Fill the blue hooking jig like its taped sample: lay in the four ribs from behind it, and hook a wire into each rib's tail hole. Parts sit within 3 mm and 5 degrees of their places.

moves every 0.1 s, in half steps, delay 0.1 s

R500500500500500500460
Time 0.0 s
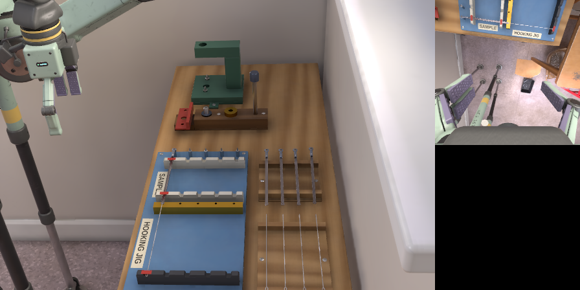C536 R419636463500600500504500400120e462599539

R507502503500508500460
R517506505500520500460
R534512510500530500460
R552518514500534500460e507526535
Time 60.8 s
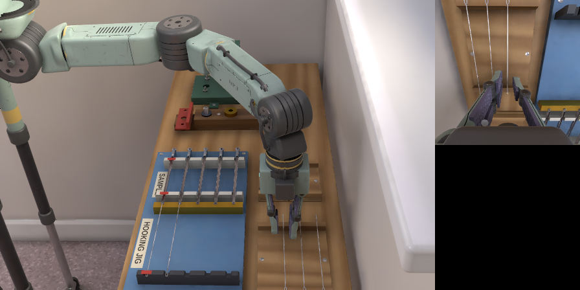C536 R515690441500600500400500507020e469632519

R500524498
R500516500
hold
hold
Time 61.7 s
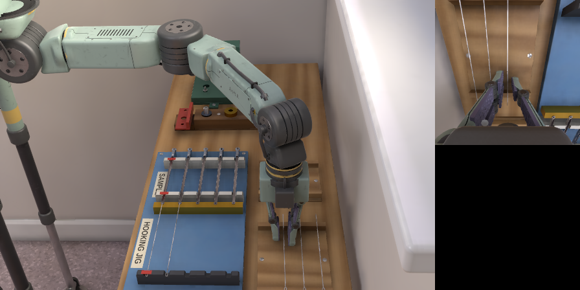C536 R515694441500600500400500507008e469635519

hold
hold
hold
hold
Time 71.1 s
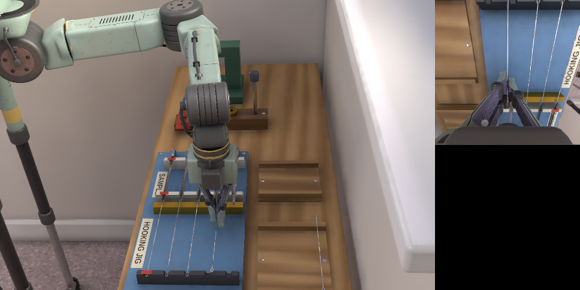C536 R484687448500600500400500508000e470630537

hold
R498500498
R494502499
R490502500
R490502502
R494502501
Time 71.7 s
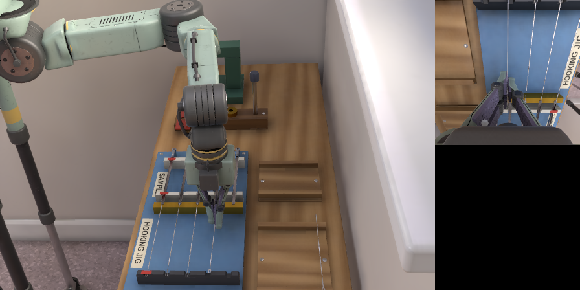C536 R483688448500600500400500508000e470631537

R496504499
R498508498
R498510500
R500510500
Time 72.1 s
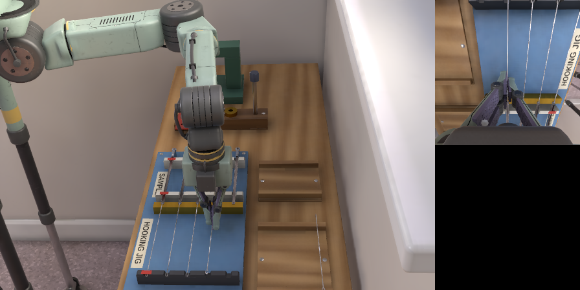C536 R482688448500600500400500508000e470631537

R500508500
hold
hold
hold
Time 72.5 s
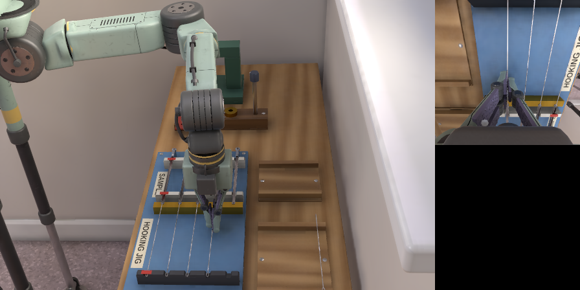C536 R482690448500600500400500507000e470632537

R500500500500500500514
hold
hold
hold
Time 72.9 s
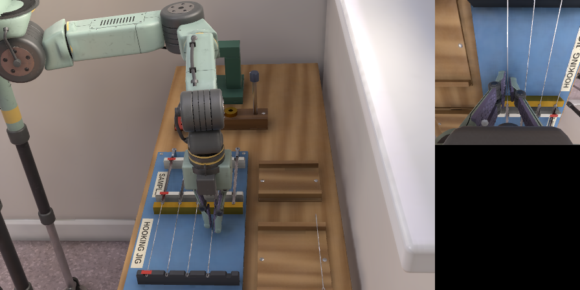C536 R482690448500600500400500507011e470632537

hold
hold
R502486500
R510472498
R540470494e499478486
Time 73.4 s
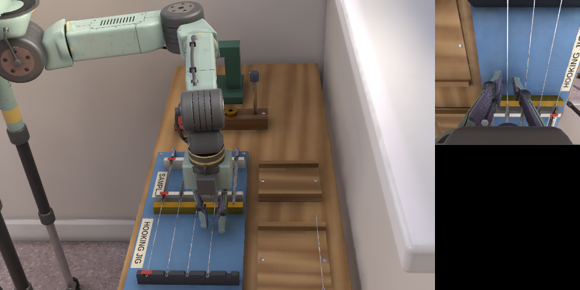C536 R482689448500600500400500507020e470632537

R573478488
R597490485
R603498484
R607502483e500500439
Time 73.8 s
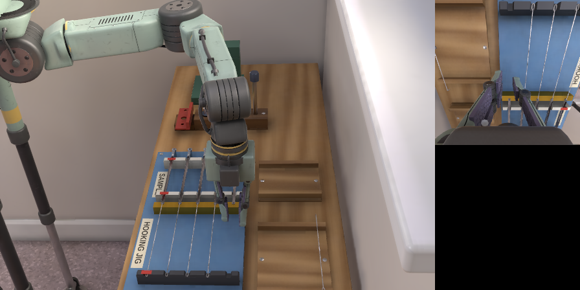C536 R498684445500600500400500507020e470630530

R607500483e497494431
R607500483
R601502485
R583512486
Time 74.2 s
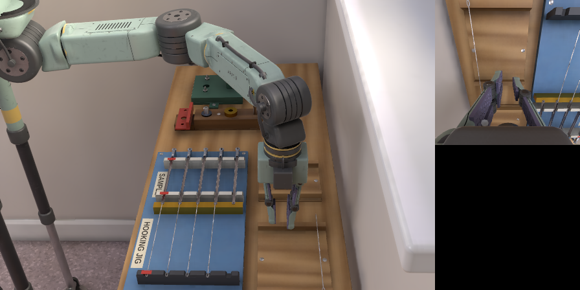C536 R517684442499600500400499507020e469630518

R567520487
R539524492
R518522497
R506514499
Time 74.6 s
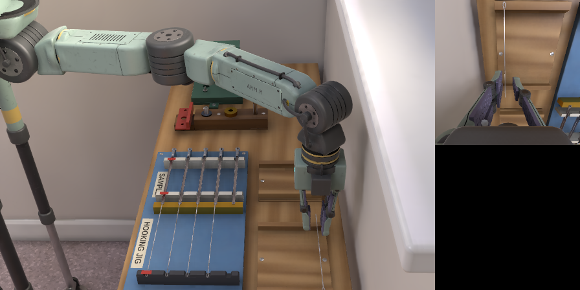C536 R531688440499600500400500507020e465632502

R502506500
hold
hold
R500512500
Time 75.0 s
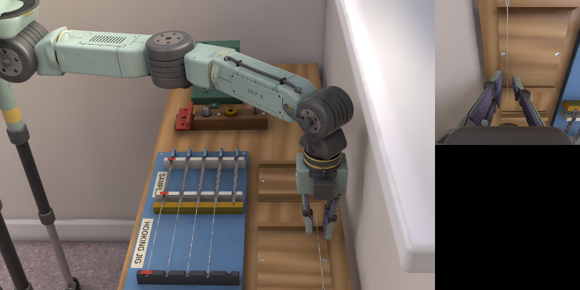C536 R531689440500600500400500507020e465633502

R500524498
R500526498
R500518498
R500508500
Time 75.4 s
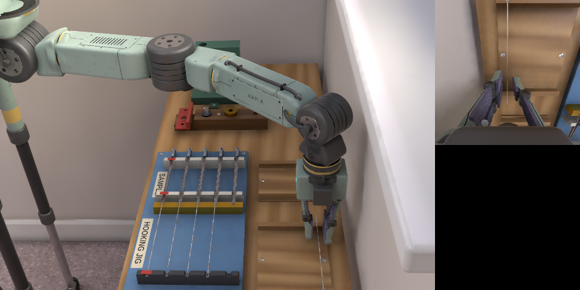C536 R531693440500600500400500507020e465635502

hold
hold
hold
R500500500500500500480
hold
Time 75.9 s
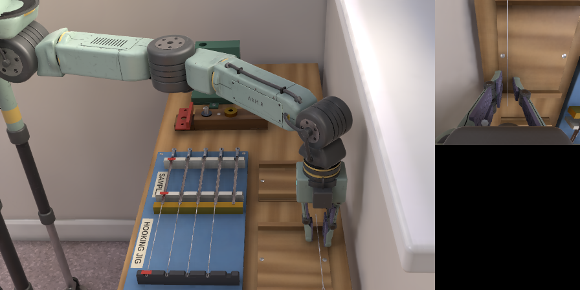C536 R531694440500600500400500507020e465635502

hold
hold
hold
hold
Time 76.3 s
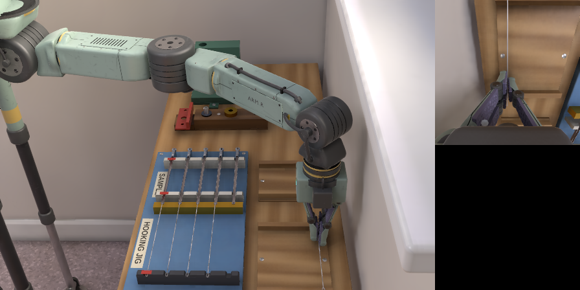C536 R531694440500600500400500507001e465635502

hold
hold
hold
hold
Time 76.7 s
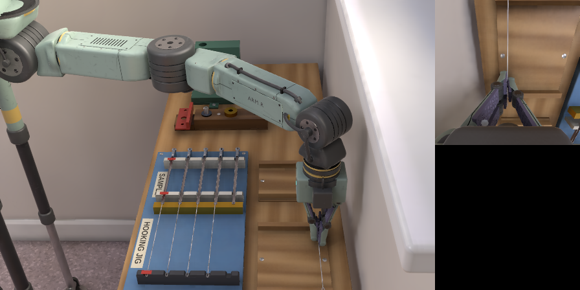C536 R531694440500600500400500507000e465635502

R500492500
R500476500
R484460503
R456452506e517470558
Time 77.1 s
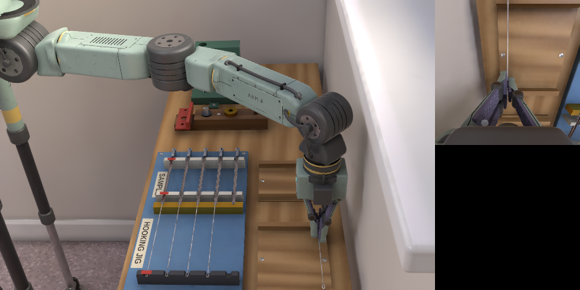C536 R530690440501600500400501507000e466633504

R427460514e521472590
R402480519e517484601
R386496522e513496597
R390500521e507500576
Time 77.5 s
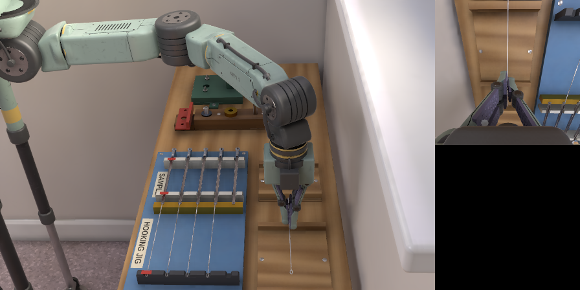C536 R515684442502600500400502507000e469630519

R400502519e503502558
R421506515e501502538
R443512511e501504524
R469516506
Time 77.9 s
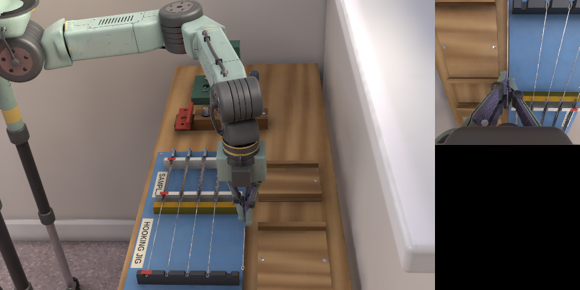C536 R495685446501600500400501507000e470630533

R486516503
hold
hold
hold
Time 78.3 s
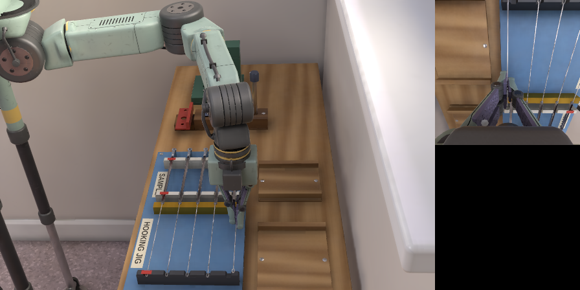C536 R493687447500600500400500507000e470631534

R498500498
R492500500
R488502500
R490502502
R494504501
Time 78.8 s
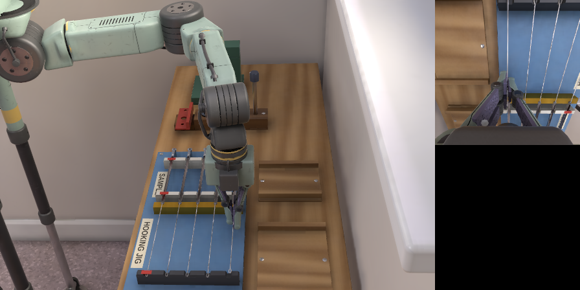C536 R491688447501600500400501507000e470631535

R496504501
R498506500
R500508500
R500512500
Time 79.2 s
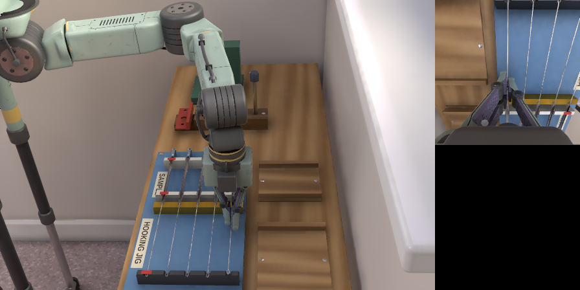C536 R491689447500600500400500507000e470632535

hold
R500504500
R500500500
hold
R500500500500500500514
hold
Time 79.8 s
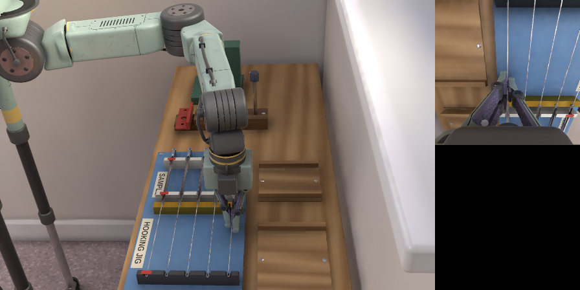C536 R491690447500600500400500507000e470632535

hold
hold
hold
hold
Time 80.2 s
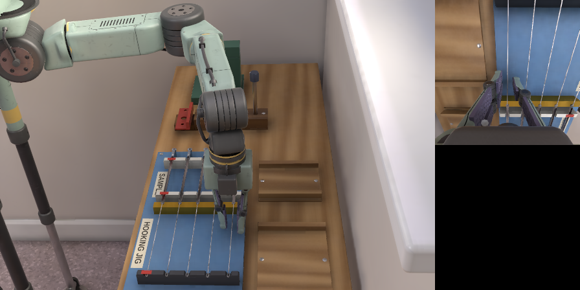C536 R491690447500600500400500507020e470632535

R500486500
R498468500
R490442500e498466498
R478424502e496456501
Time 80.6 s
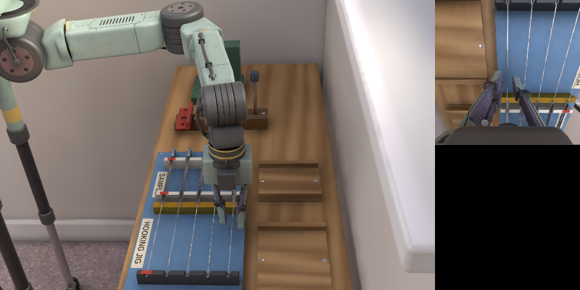C536 R491686447500600500400500507020e470631535

R458420502e494454503
R440428504e494462509
R438448504e495474507
R446464504e496478509
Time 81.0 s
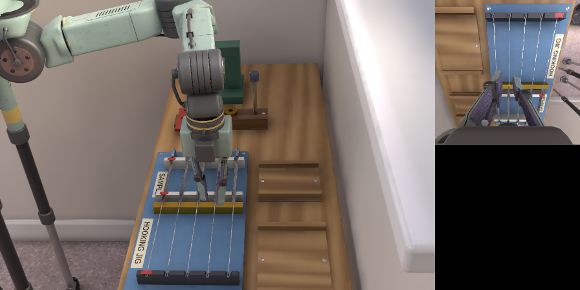C536 R480669448501600500400501507020e469621537

R460478504
R474486503
R488494500
hold
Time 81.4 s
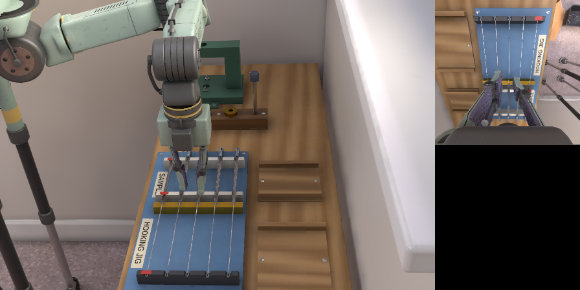C536 R474666448501600500400501507020e468619538

R500500500
hold
hold
hold
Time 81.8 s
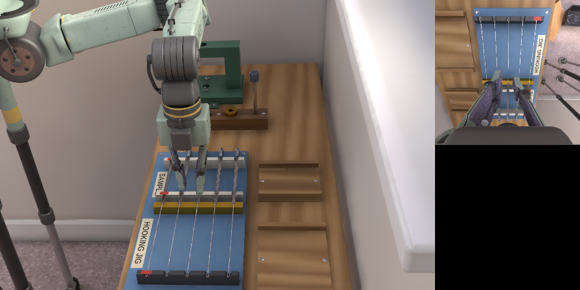C536 R473666448500600500400500507020e468619537

hold
hold
hold
hold
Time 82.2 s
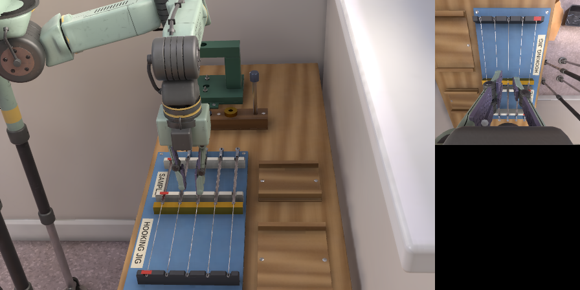C536 R473666448500600500400500507020e468619537

done
